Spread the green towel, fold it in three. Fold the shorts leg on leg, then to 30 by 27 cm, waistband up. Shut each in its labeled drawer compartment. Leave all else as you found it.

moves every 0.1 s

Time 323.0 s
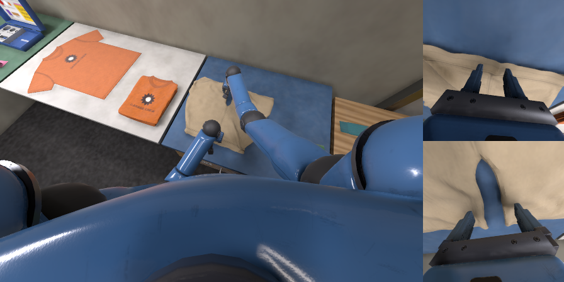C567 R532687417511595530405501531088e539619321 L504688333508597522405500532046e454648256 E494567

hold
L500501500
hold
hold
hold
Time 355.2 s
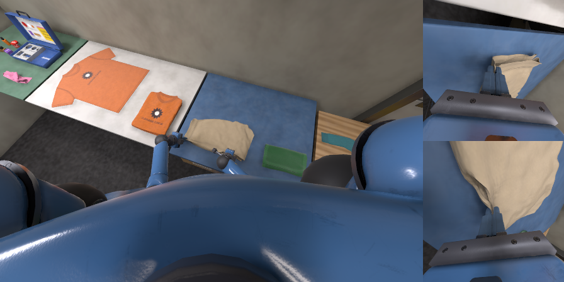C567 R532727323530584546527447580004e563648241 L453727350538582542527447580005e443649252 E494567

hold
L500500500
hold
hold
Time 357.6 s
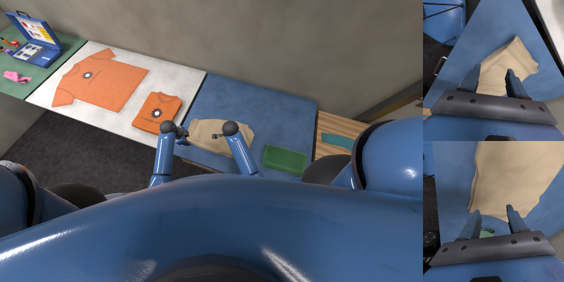C567 R530698335518598513474492596056e552649253 L463702338524596515474492596056e444649249 E494567

R500491525494484498500 L518493493493485499500
R500493524494485498500 L518494494494485498500
R499495523496485499500 L518495495496484499500
R498497523498484500500 L517496495498484499500
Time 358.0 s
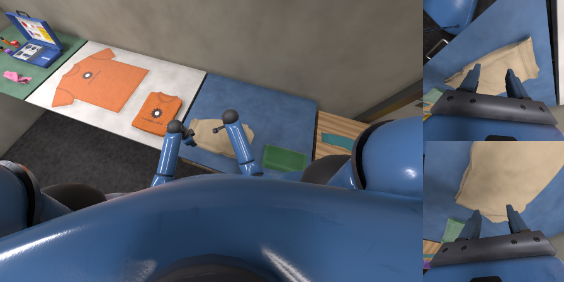C567 R530695346517598510452500588056e548649264 L471700335522597513451499587056e445649249 E494567

R497498523498484500500 L517496495499484499500
R496498523499484501500 L517495494500484500500
R495498523499484501500 L517496495500484500500
R494499524499484501500 L518496495500484499500
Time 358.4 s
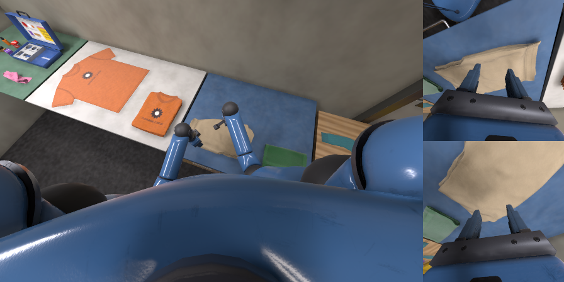C567 R528695356514598511431501573056e545647273 L478698333518597518431500572056e445649246 E494567

R494499525499484501500 L519497495500484500500
R494499525499484501500 L519497495500484500500
R493499525500484501500 L519497494500484500500
R492499525500484501500 L519498493500484500500
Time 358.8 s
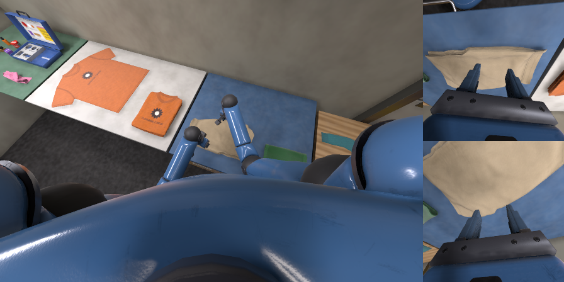C567 R525694368509599513415501553056e543645283 L487697330513597522415499553056e445649245 E494567

R491499525499484502500 L520498494500484499500
R491499525499485502500 L520498494500485499500
R493499520499488501500 L516499495500488500500
R495499514500491500500 L512500496500491500500
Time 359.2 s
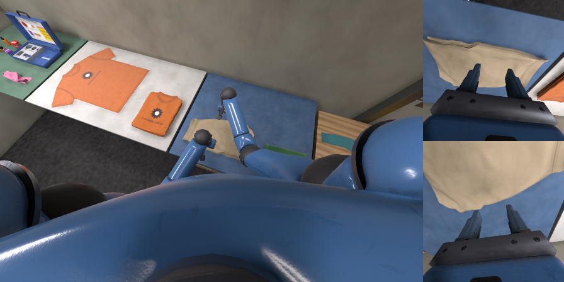C567 R521694377505599512406500534056e541641293 L495696328508597525406499534056e447649247 E494567

R497499508500495500500 L506500498500495500500
hold
hold
hold
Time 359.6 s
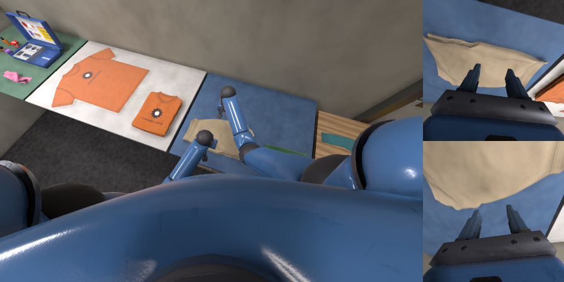C567 R521694379504599512405500531056e540640295 L496696328508597525405499532056e447649247 E494567

hold
hold
R500501500
L500500501
hold
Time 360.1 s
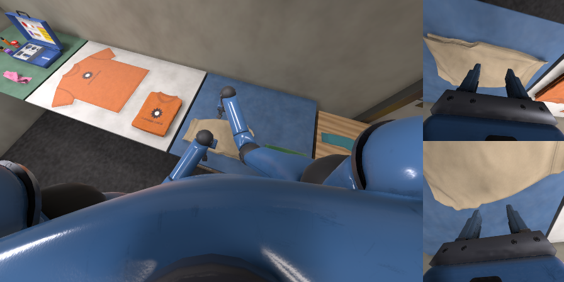C567 R521694379504599512405500532056e540640295 L496697328508597525405499532056e447649247 E494567

L500500500
R500500500
hold
R500502500 L500502500
R500507500e500508499 L500508500e500508501
R500515500e500517499 L500515500e500517501
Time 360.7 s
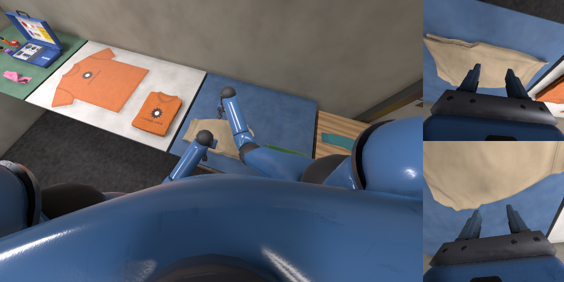C567 R521695379504599513405500532056e540640295 L496697328508597525405499532056e447649247 E494567

R500522500e500522499 L500521500e500521500
R500526500e500521499 L500525500e500521500
R500524500e500521499 L500525500e500520500
R500520500e500520499 L500521500e500520500
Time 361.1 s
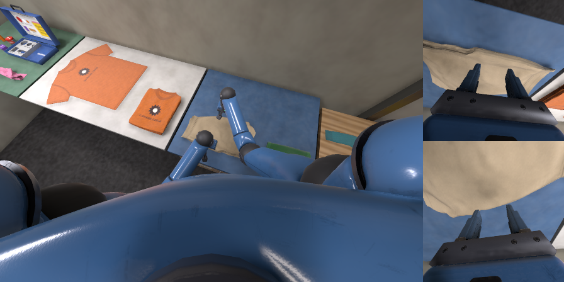C567 R521696379504599512405500532056e540640294 L496699328508597525405499532056e447649247 E494567

R500518500e500520500 L500518500e500520500
R500519500e500520500 L500518499e500520500
R500518500e500520499 L500518500e500520501
R500513500e500520499 L500513500e501520501
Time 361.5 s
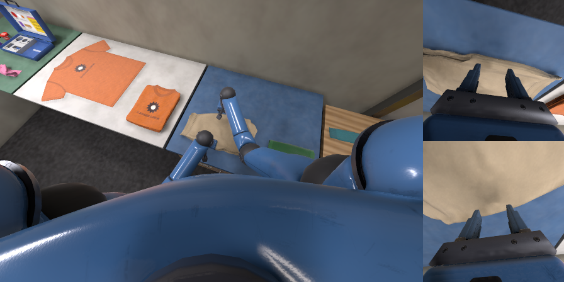C567 R521696379504599512405500532056e540641295 L496698328508597525405499532056e447650247 E494567

L500505500
R500500500
hold
L500501499499500500500
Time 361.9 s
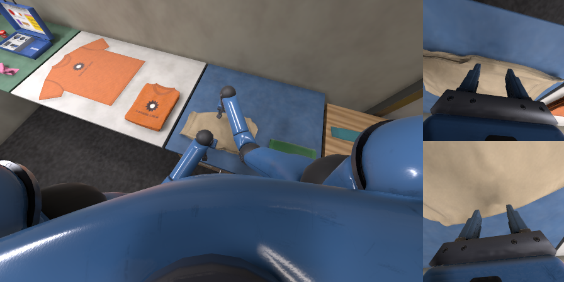C567 R521694379504599512405500532056e540639295 L496696328508597525405499532056e447649247 E494567

hold
R500501500500500500506 L501500501500500500506
R500502501 L503501502
R499502503 L505502503499500500500
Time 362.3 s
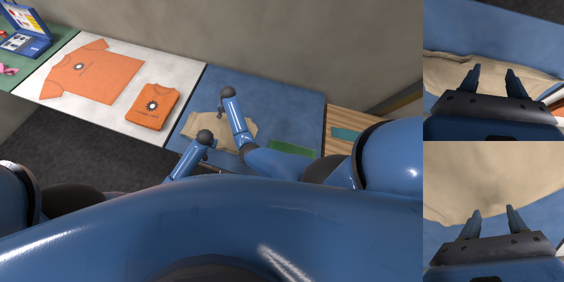C567 R521695379504599512405500532056e540639295 L496697328508597524405500532056e448649248 E494567

R498504505499500501500 L508503505497500500500
R498506505 L511504507497500501500
R498507505 L510506507497500501500
R498508504499500500500 L508507506497500501500
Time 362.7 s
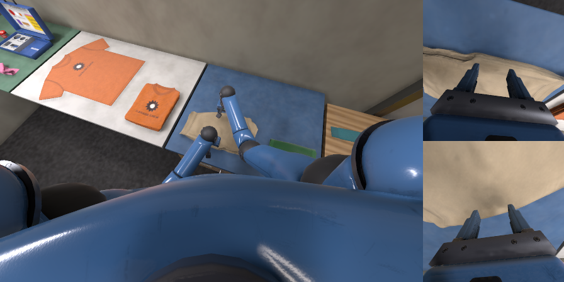C567 R520697381504599511405500532062e539638297 L500698331507598521405500532062e452648254 E494567

R499510503 L506507504497500500500
R499510502499500501500 L504507504498500500500
R499511501 L502509503498500501500
R499512501499500500500 L502510502498500501500
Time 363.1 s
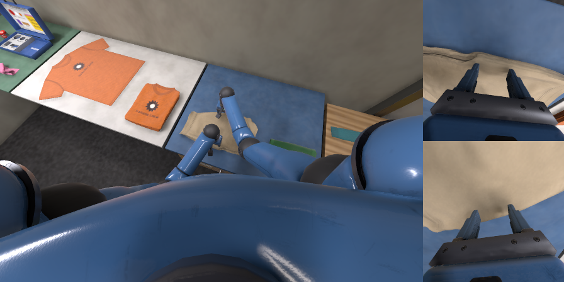C567 R520701382503599510405500532062e539637300 L502702333506598517405500532062e454648257 E494567

R499511501 L501509501
R500508500 L500507501499500500500
R500504500500500501500
hold
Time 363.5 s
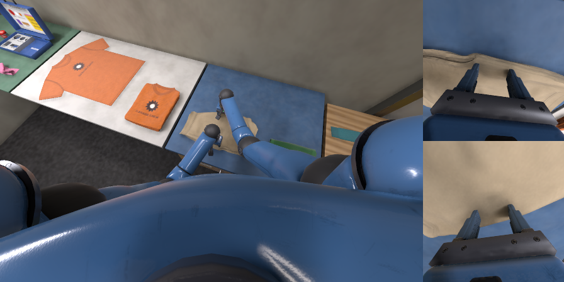C567 R519706382503600509405500532062e539636301 L503706333505599514405501532062e455647258 E494567

hold
hold
hold
R500501500 L500502500
R500502500 L501503500
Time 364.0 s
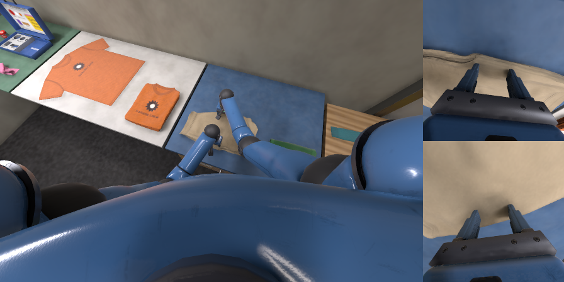C567 R519706383502600509405499532062e539636301 L503706334505599514405501532062e455647259 E494567

R500502500 L501503500
L500503500
R500501500
R500502500
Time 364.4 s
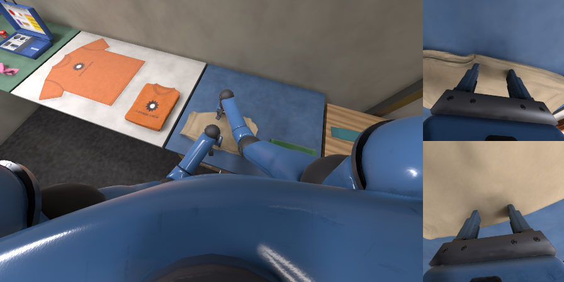C567 R519707383502600509405499532062e539636301 L503707334505599514405501532062e455647259 E494567

L500501500
R500501500 L500502501
R500501500 L500502501
R500501500 L500502500
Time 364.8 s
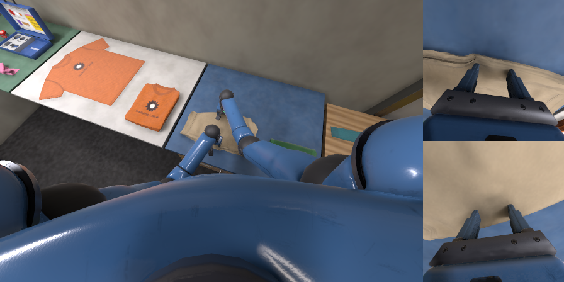C567 R519708383502600509405499532062e539636301 L503708334505599514405501532062e455647259 E494567

R500502500
R500502500500500500493 L500502500500500500493
R502501500 L502502500
R503501499500500500490 L503501499500500500490
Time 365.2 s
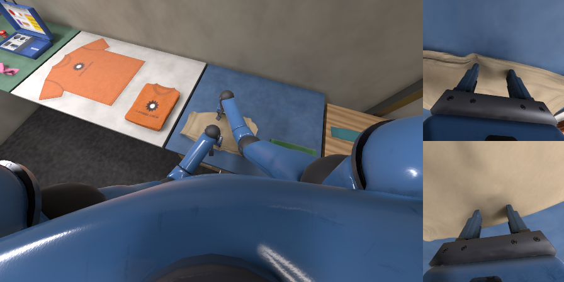C567 R520708383502600509405499532052e539636302 L503708334506599514405501532062e455647259 E494567

R503502499500500500494 L503501499500500500490
R503502499500500500490 L503502499500500500490
R504502499 L504502499500500500490
R504502499500500500495 L504501498500500500490
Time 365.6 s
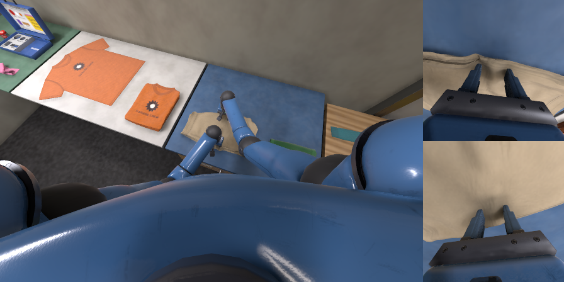C567 R521709382502600509405499532038e539636301 L505709334506599514405501532048e456647260 E494567

R504502498 L503502498500500500490
R504503498500500500493 L503502499500500500490
R504503499 L503502499
R504503499499500499494 L503502499500500500492
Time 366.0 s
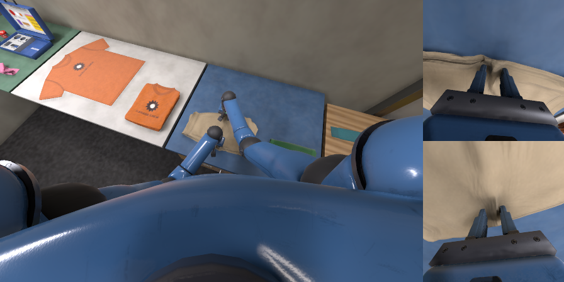C567 R523709382502600509405499532026e540636301 L506709333506599515405501532027e456647260 E494567

R504503498 L503502499
R504503498500500500494 L503503499500500501494
R504504498 L504503499
R504504498500500500493 L504503499500500500493
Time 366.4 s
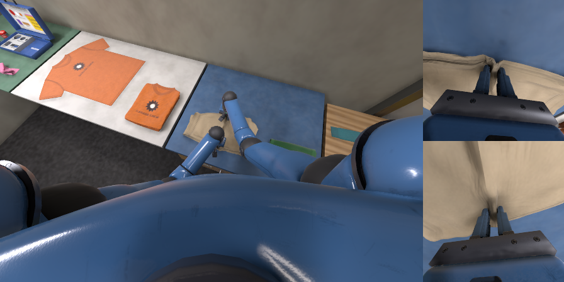C567 R524709382502600509405499532020e541637300 L508709333505599515405500532020e457647260 E494567

R505504498 L503503499
R504504498499500500493 L503503498499500500493
R505504498499500500493 L504503498499500500493
R505504498500500500495 L503503499500500500494
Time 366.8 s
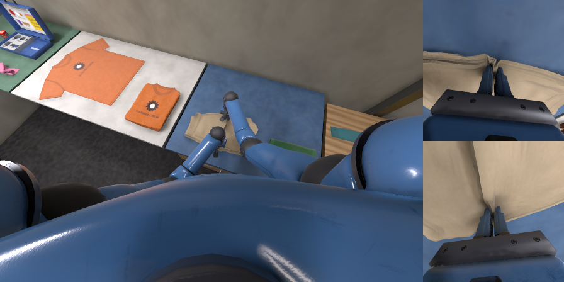C567 R525709381502600509405499532010e542637300 L509709332505599515405500532010e458647261 E494567

R504504498500500499495 L502503499500500500494
R502504499500500499495 L501503499500500500495
L501503500499500500495
hold
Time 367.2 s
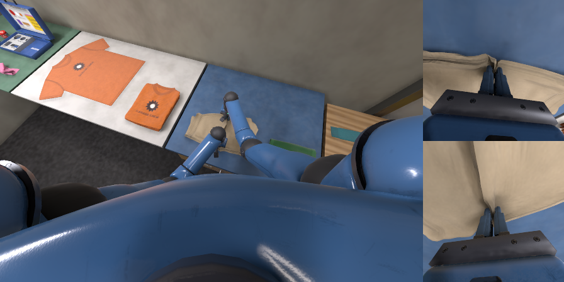C567 R526709381503600509405500532010e542637299 L510709333505599514405500532009e458647261 E494567

L500503500
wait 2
R502502499 L500501500500500500500
R502496499e500493500 L500495500e499493499
R501487499e500483500 L500487500e500484499
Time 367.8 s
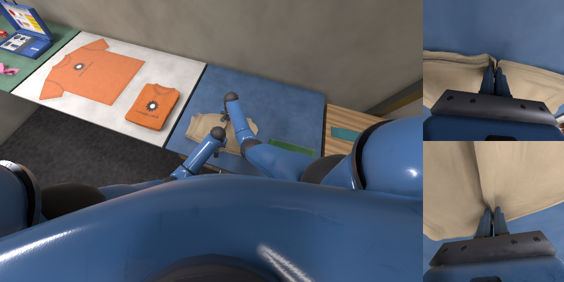C567 R526709381503600509405500532010e542638299 L510709332505599514405500532005e458647260 E494567

R500479500e500478500 L500479500e500479500
R500473499e500479500 L500473499e500479500
R500474499e500479500 L500474499e500479500
R500479499e500479501 L500478499500500500490e500479500
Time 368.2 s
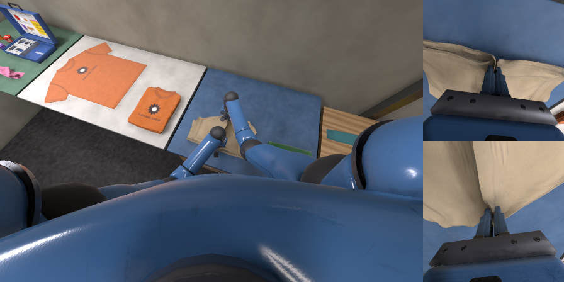C567 R526708381503600509405500532010e542638298 L509708332505599514405500532005e458647260 E494567

R500480500e500479501 L500480500e500480500
R500480501e500480501 L500480500e500480500
R500481500e500480501 L500482500e500480500
R500487500e500480502 L500487500e500480500
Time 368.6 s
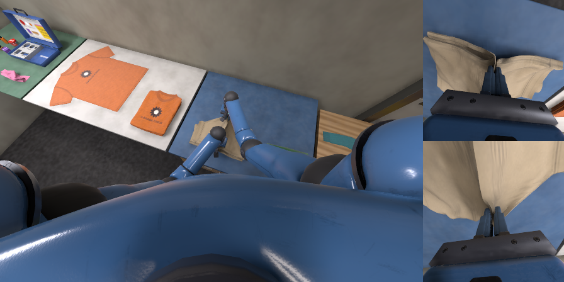C567 R526708381503600509405500532010e541638298 L509708332505599514405500532004e458647260 E494567

R500495499
hold
L500499500
hold
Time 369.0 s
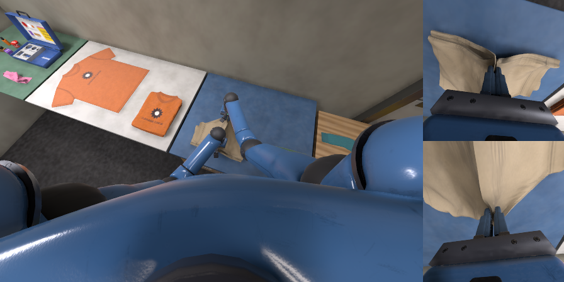C567 R526710381503600509405500532010e541638299 L509710332505599514405500532004e458647260 E494567

hold
R500499500
hold
hold
R500503500 L500503499
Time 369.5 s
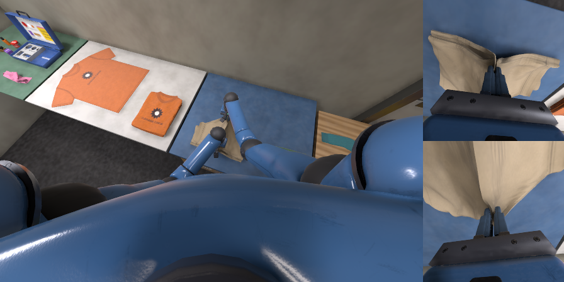C567 R526710381503600509405500532010e541638299 L510710332505599515405500532004e458647260 E494567

R500507500 L499507498
R500510500 L499511497
R500513500 L499514496
R500515500 L499515496
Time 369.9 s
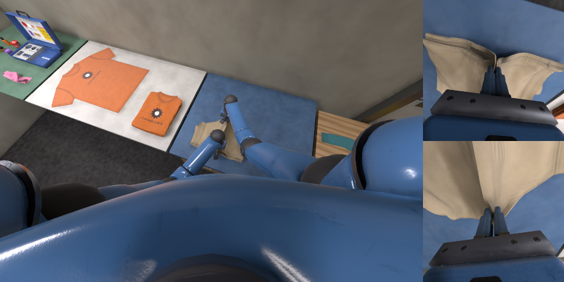C567 R526716381503600509405500532010e541637300 L509715331505599514405500532004e457647260 E494567

R500515500 L499516496
R500514500 L499516497
R500514500 L498515497
R500511500500500500500 L499512497
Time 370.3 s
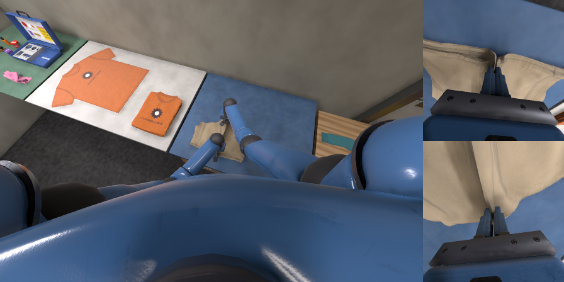C567 R526722381503600508405500532010e541635302 L509722330505599515405500532004e457647259 E494567

R500508500 L499509497
hold
hold
hold
R500500500
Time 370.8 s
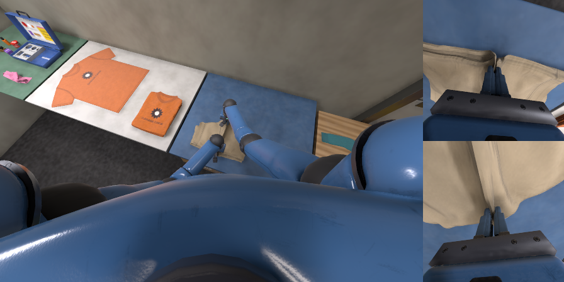C567 R526724381503600508405500532010e540635303 L509724329505599515405500532004e457647259 E494567

R500500500500500500530 L500500499500500501526
hold
hold
hold
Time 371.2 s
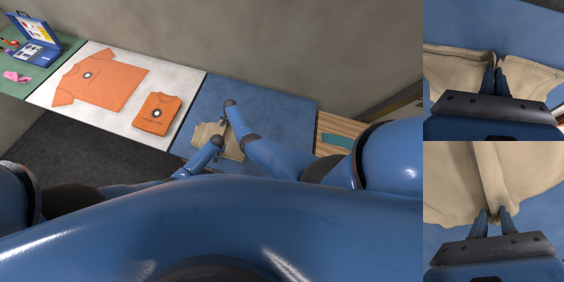C567 R526724381503600508405500532029e540635304 L509724329505599515405500532008e457647259 E494567

hold
hold
R500499500 L500499500
R500493500 L499492498
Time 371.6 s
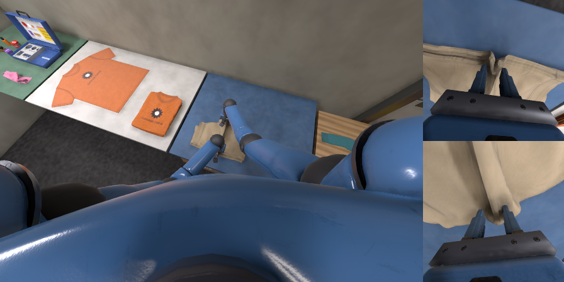C567 R526723381503600508405500532040e540635304 L508723329504599515405500532030e458647259 E494567

R500485500 L498485496501501500500
R499478499501500500500 L497478494
R498474499 L496474493501499500500
R496475499501494500500 L493476494502494500500
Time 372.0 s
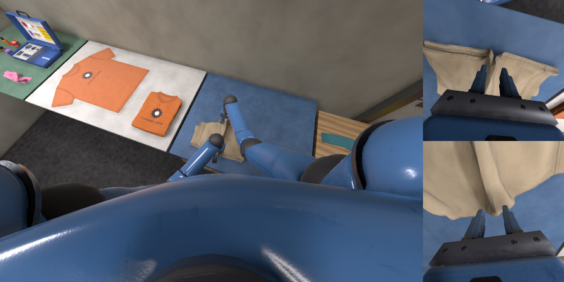C567 R525715381503600509405500532040e541637299 L507715327505599516405499532030e454648255 E494567

R493479500500487500520 L490480496502489500510
R489482501500484500500 L486483498501486500500
R486483501500483500500 L482485500500485500500
R483484501500482500500 L478487500500485500500
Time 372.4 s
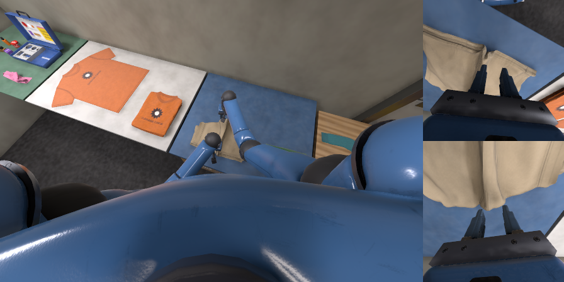C567 R521706381500599510400499510040e540638298 L501707325501598518401499512031e451649251 E494567

R480485501500482500500 L475487501501485500500
R479487500500483500500 L474488502501484500500
R479488500500483500500 L474490503501484500500
R480490501500482500500 L475493505501485500500
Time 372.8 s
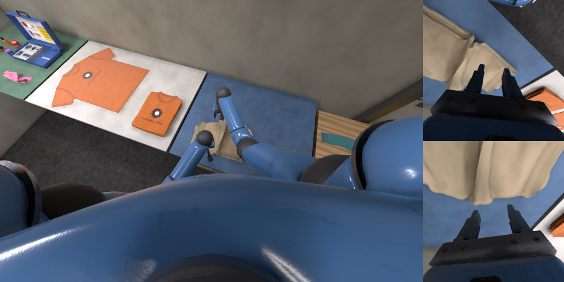C567 R511699381497599510402500479060e537637299 L488701327497598520401500485040e448649248 E494567

R480492501500482500500 L477496505501485500500
R482495501500483500500 L480498506502484499500
R483496501500483500500 L482499506502484497500
R484496500500483500500 L483499506502484495500
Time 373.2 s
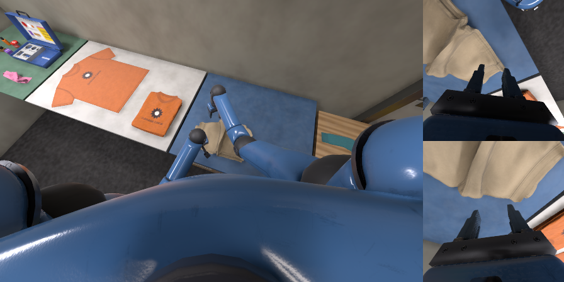C567 R503697381495599509412500453060e534635301 L479700329495598521408504462040e446649246 E494567

R484496499499483500500 L484500507503484494500
R484496499499483500500 L484501507503483495500
R484497500500484500500 L485501507503483495500
R485498500500484500500 L485501507503484494500
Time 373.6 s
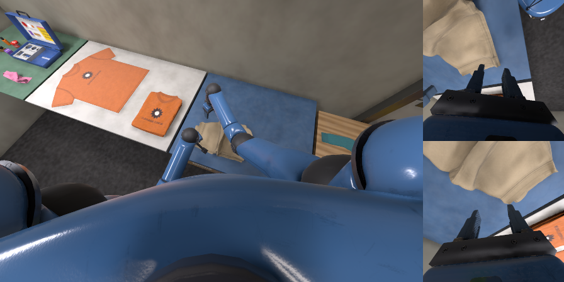C567 R497696381493600507425500434060e531633303 L473700332498597524420513442040e445649244 E494567

R485498500500483500500 L485502507503484494500
R485498500500483500500 L486503508503484494500
R485499499500484500500 L487503508503484495500
R488498500500487500500 L489503507502487496500
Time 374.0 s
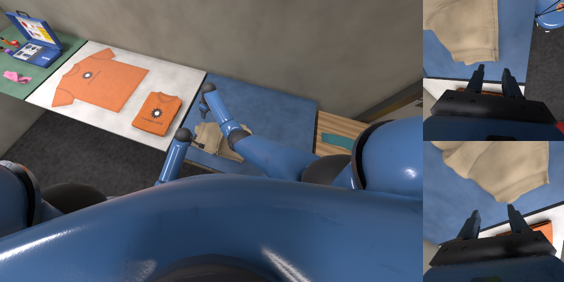C567 R489695381492600505446500416060e528630306 L466702336500596529440523423040e444649242 E494567

R492499500500491500500 L492503505501491497500
R496500499500495500500 L496501503501495498500
hold
hold
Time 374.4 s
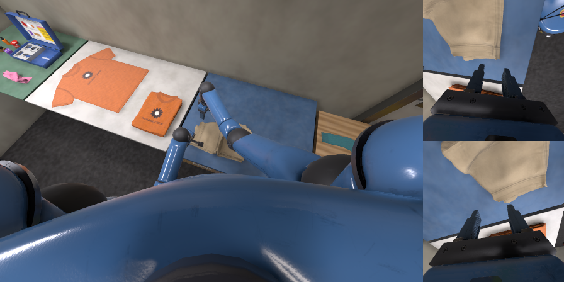C567 R487695381492600504452500412060e527629306 L465702337501596529446525420040e444649242 E494567

hold
hold
L500500499
L501500499
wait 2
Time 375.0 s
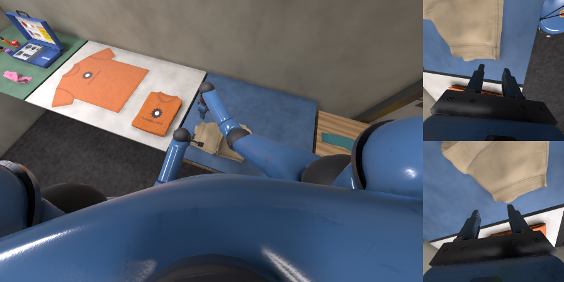C567 R487695381492600504452500412060e527629306 L465703337501596529446525420040e444649242 E494567

hold
R498499499499498500500 L501499501500498500500
R496499497498496500500 L502499502499495499500
R494498495498495499500 L503500503499492498500
